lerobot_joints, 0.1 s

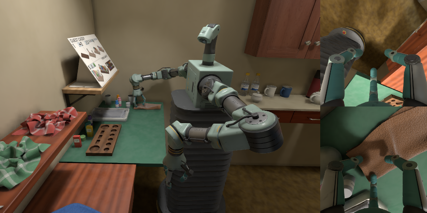R joints 46 63 -53 77 109 -108 -74, 431 -519 834, -13 1 -99, -44 89 7, 59, tips 0 -37 147, 33 19 147, -33 19 147. L joints 25 96 -53 138 95 -79 -50, 245 416 905, 0 0 -100, 50 87 0, 60, tips 0 38 146, 33 -19 146, -33 -19 146. Torso joints 410. Base. Camera 358 964 1511, -7 -90 -43, -100 7 4
{"right_j1.pos": 45.6, "right_j2.pos": 63.4, "right_j3.pos": -53.0, "right_j4.pos": 76.7, "right_j5.pos": 109.3, "right_j6.pos": -108.4, "right_j7.pos": -73.7, "right_grip.pos": 41, "right_thumb_x.pos": 0.0, "right_thumb_y.pos": -37.1, "right_thumb_z.pos": 146.7, "right_index_x.pos": 32.6, "right_index_y.pos": 18.9, "right_index_z.pos": 146.9, "right_middle_x.pos": -32.6, "right_middle_y.pos": 18.7, "right_middle_z.pos": 146.9, "left_j1.pos": 24.6, "left_j2.pos": 96.4, "left_j3.pos": -52.6, "left_j4.pos": 137.9, "left_j5.pos": 95.0, "left_j6.pos": -79.3, "left_j7.pos": -50.0, "left_grip.pos": 42, "left_thumb_x.pos": 0.0, "left_thumb_y.pos": 37.8, "left_thumb_z.pos": 146.5, "left_index_x.pos": 32.8, "left_index_y.pos": -18.8, "left_index_z.pos": 146.5, "left_middle_x.pos": -33.1, "left_middle_y.pos": -19.1, "left_middle_z.pos": 146.5, "t1.pos": 410.1, "forward.pos": 0.0, "left.pos": 0.0, "turn_left.pos": 0.0}

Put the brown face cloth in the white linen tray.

{"right_j1.pos": 45.2, "right_j2.pos": 62.3, "right_j3.pos": -53.1, "right_j4.pos": 75.7, "right_j5.pos": 107.8, "right_j6.pos": -107.4, "right_j7.pos": -74.2, "right_grip.pos": 41, "right_thumb_x.pos": 0.0, "right_thumb_y.pos": -36.6, "right_thumb_z.pos": 146.7, "right_index_x.pos": 32.9, "right_index_y.pos": 18.6, "right_index_z.pos": 147.0, "right_middle_x.pos": -32.3, "right_middle_y.pos": 18.4, "right_middle_z.pos": 146.8, "left_j1.pos": 24.6, "left_j2.pos": 96.4, "left_j3.pos": -52.6, "left_j4.pos": 137.9, "left_j5.pos": 95.0, "left_j6.pos": -79.3, "left_j7.pos": -50.0, "left_grip.pos": 42, "left_thumb_x.pos": 0.0, "left_thumb_y.pos": 37.9, "left_thumb_z.pos": 146.4, "left_index_x.pos": 32.8, "left_index_y.pos": -18.9, "left_index_z.pos": 146.4, "left_middle_x.pos": -33.2, "left_middle_y.pos": -19.2, "left_middle_z.pos": 146.4, "t1.pos": 410.1, "forward.pos": 0.1, "left.pos": 0.0, "turn_left.pos": 0.0}
